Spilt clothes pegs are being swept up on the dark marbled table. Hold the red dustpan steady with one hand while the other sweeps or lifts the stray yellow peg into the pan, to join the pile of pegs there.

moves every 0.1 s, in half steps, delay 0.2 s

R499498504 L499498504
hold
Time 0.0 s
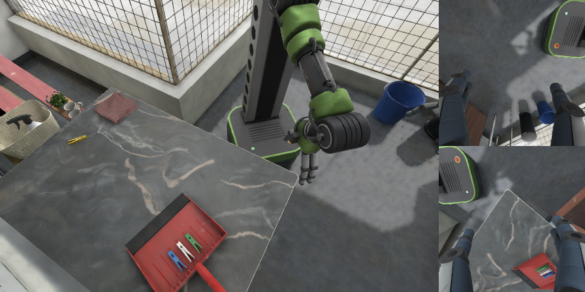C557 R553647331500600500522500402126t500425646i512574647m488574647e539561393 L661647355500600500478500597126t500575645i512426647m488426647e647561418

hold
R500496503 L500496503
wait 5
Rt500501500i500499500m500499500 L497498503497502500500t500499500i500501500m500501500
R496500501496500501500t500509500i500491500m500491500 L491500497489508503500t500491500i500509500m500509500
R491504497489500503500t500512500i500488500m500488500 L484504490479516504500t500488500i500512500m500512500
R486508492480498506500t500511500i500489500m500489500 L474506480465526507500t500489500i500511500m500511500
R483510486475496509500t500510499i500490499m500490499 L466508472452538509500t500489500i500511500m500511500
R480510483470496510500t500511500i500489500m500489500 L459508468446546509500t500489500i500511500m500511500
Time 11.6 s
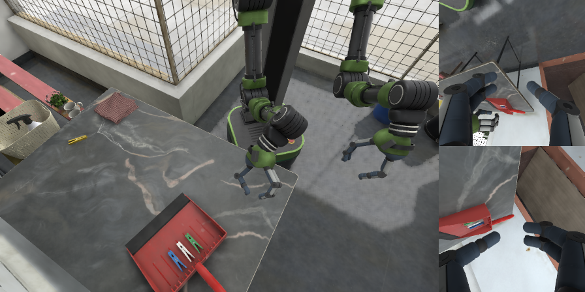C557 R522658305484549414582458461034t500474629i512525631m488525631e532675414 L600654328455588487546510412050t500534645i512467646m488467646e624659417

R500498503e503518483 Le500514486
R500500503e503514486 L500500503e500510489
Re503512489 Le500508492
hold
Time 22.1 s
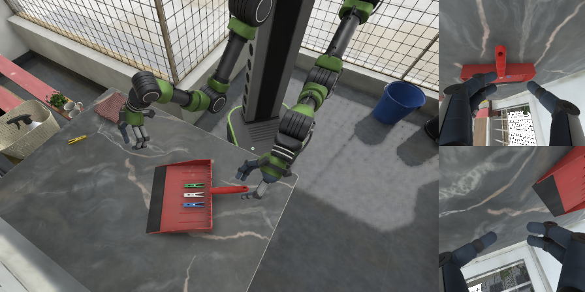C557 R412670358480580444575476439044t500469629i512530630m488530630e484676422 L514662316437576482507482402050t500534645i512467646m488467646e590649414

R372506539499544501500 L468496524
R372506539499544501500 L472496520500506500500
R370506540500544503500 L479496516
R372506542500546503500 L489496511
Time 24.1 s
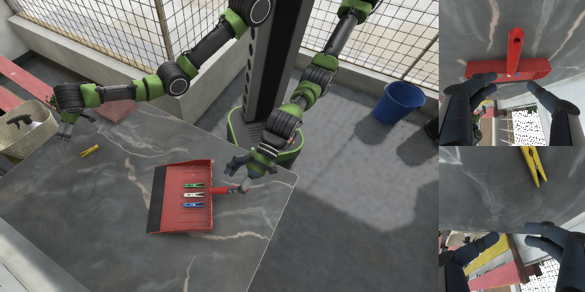C557 R351676374450583473518480404035t500474629i512525630m488525630e455646415 L505669320436575485503483402050t500534645i512467646m488467646e588649416

R542518474515462484500t500503499i500497499m500497499 L501538496t500495500i500505500m500505500
R537516477517462486500t500501501i500498500m500498500 L501522499t500495500
R530514481517462486500t500503499i500498499m500498499 L503510500t500495500i500505500m500505500
R525514486515464484500t500500501i500500501m500500501 Lt500495500i500505500m500505500
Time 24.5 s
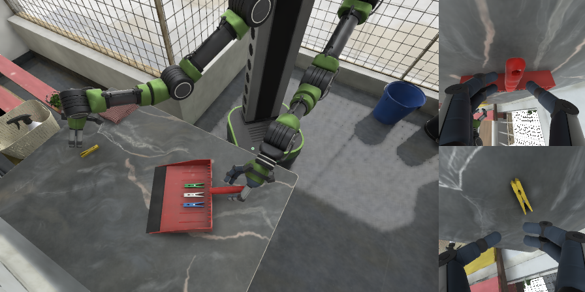C557 R360680368464589472537486408031t500476629i512523630m488524630e457648414 L505678319435575485503483402043t500531646i512471646m488471646e589650416

R520512489515464484500 Lt500495500i500505500m500505500
R516512493515464484500 Lt500495500i500505500m500505500
R511512494514464486500 Lt500495500i500505500m500505500
R507512496514466486500 Lt500495500i500505500m500505500
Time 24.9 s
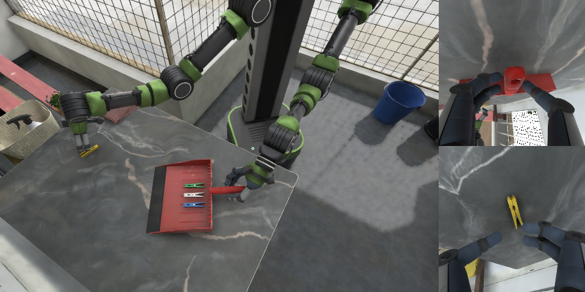C557 R364683365478594475555490417030t500477630i512523631m488523631e456645412 L506679318435575485503483402032t500525645i512476646m488476646e589650416

R506518497510474490500 Lt500495500i500505500m500505500
R506522500507484496500 Lt500495500i500505500m500505500
R504516501 Lt500495500i500499500m500505500
R503508503501498499500 Lt500500499m500505500
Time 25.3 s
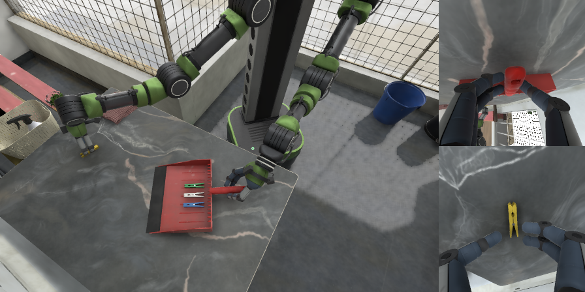C557 R365686364490597479569492428030t500476630i512523631m488523631e455641411 L506679318435575485503483402021t500519646i512481647m488482646e589650416

Lt500494498i500505499m500503499
Lt500489496i500510497m500508497
Lt500488496
hold
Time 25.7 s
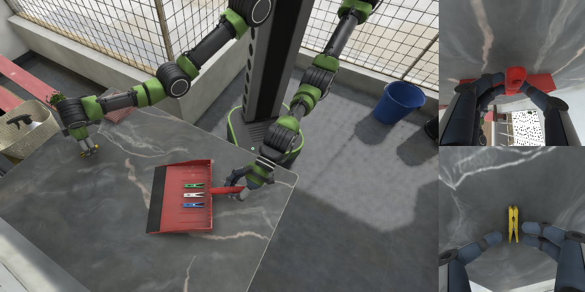C557 R365688364491598480570492429030t500476630i512523631m488523631e454641411 L506679318435575485503483402019t500518645i512481647m488483647e589650416

Li500509497m500508497
Lt500489496m500509497
R506496503 L503496503
Lt500488495
Li500510497
Lm500510496
hold
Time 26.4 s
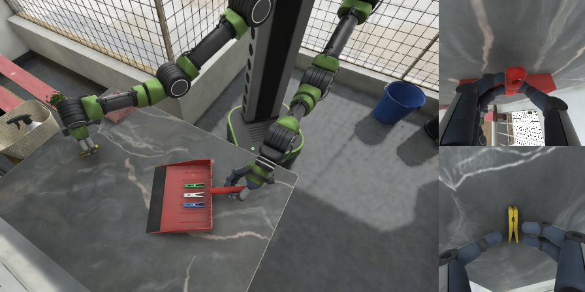C557 R366688364491598480570492429030t500476630i512523631m488523631e455642411 L506679318435575485503483402017t500517645i512482647m488484647e589650416

Lt500488495
Lt500487495i500511496
R500500503 Lm500511496
R500504503
R500508503 Li500512496
R501508501 Lt500486495
R501508501
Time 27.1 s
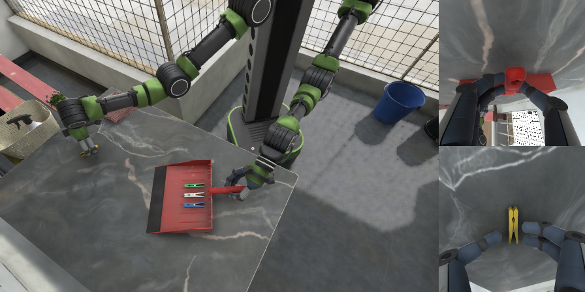C557 R365689364491598480570492429030t500476630i512523631m488523631e455641411 L506679318435575485503483402017t500517645i512482646m488484646e589650416

R503508503 Lt500486494m500512495
R503508503
R503508503
R503506503
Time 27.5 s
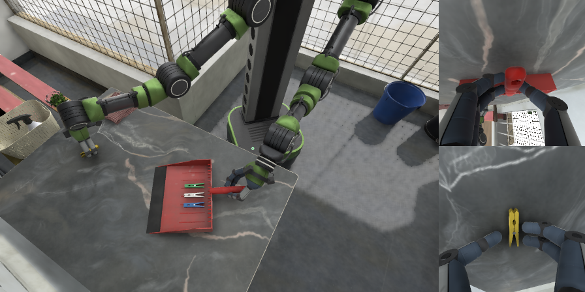C557 R365691364491598480570492429030t500476630i512523631m488523631e455642411 L506679318435575485503483402017t500517645i512482646m488484646e589650416

R503498503t500499500i500500499
hold
hold
hold
hold
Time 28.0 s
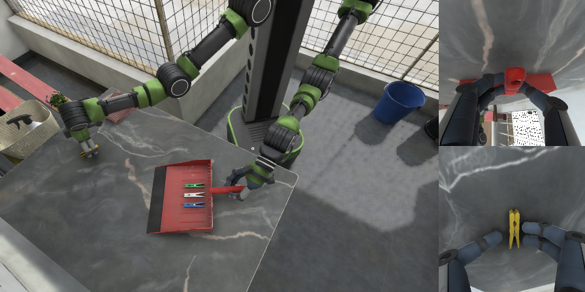C557 R365691364491598480570492429030t500476629i512523630m488523631e455642411 L506679318435575485503483402017t500517645i512482646m488484646e589650416

Rt500499501
Rm500499500
Rt500504500i500495500m500494499
Rt500505500
Rt500505500m500495499
Rt500505500i500495500m500495500
Rt500505500i500495500m500495500
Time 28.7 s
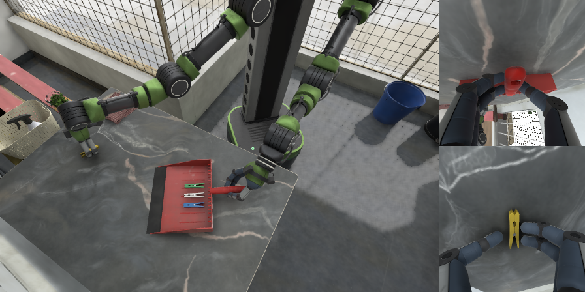C557 R365691364491598480570492429022t500480629i512519630m488519630e455642411 L506679318435575485503483402017t500517645i512482646m488484646e589650416

Rt500505500m500495500
Rt500505500i500495500m500495500
Rt500502500i500495500m500495500
Ri500499500m500499500
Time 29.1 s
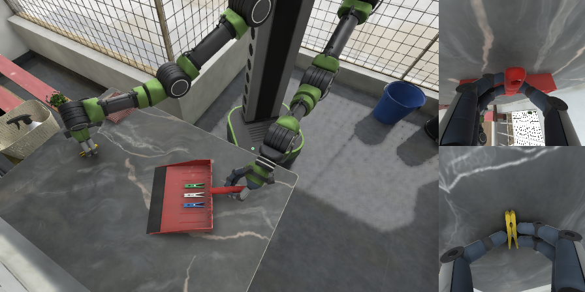C557 R365691364491598480570492429012t500485629i512515630m488514631e455642411 L506679318435575485503483402017t500517645i512482646m488484646e589650416

Rt500503497i500499498m500498498
Rt500506496i500498497m500497497
Ri500497497
Ri500496498m500496498
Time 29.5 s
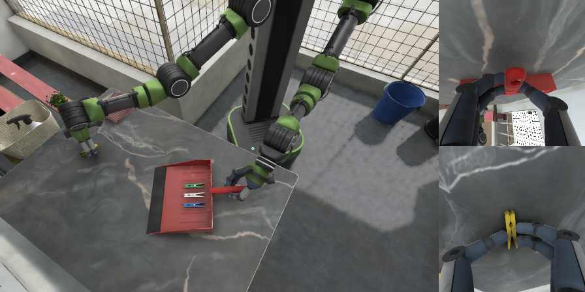C557 R365691364491598480570492429010t500486629i512514630m488513630e455642411 L506679318435575485503483402017t500517645i512482646m488484646e589650416

R503500503
hold
hold
hold
R503494503
